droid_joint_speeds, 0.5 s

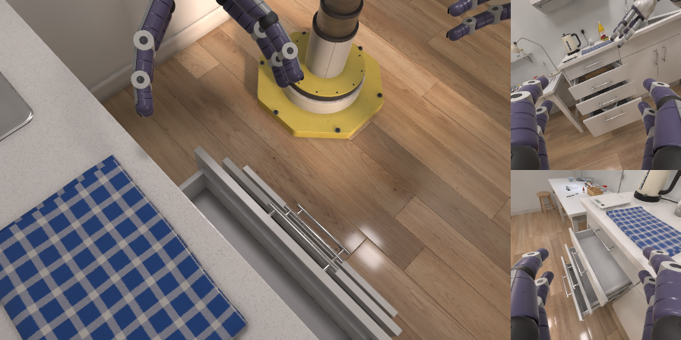R joints -20 87 63 138 -106 75 -47, 624 -548 485, 86 2 -51, 6 -100 5, 202, tips 29 -117 235, 29 117 235, -29 117 235, -29 -117 235. L joints 47 19 -18 133 -112 74 -109, 621 2 453, 38 -91 -18, -88 -29 -36, 202, tips 29 117 235, 29 -117 234, -29 -117 234, -29 117 234. Torso joints 298. Camera 1001 -599 985, -40 13 -91, 25 97 3

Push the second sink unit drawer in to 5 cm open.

[-0.14, 0.70, -0.16, -0.01, -0.13, 0.21, 1.03, 0.00, 0.000, 0.000, 0.000, 0.000, 0.000, 0.000, 0.000, 0.000, 0.000, 0.000, 0.000, 0.000, 0.00, 0.00, 0.00, 0.00, 0.00, 0.00, 0.00, 0.00, 0.000, 0.000, 0.000, 0.000, 0.000, 0.000, 0.000, 0.000, 0.000, 0.000, 0.000, 0.000, 0.000]
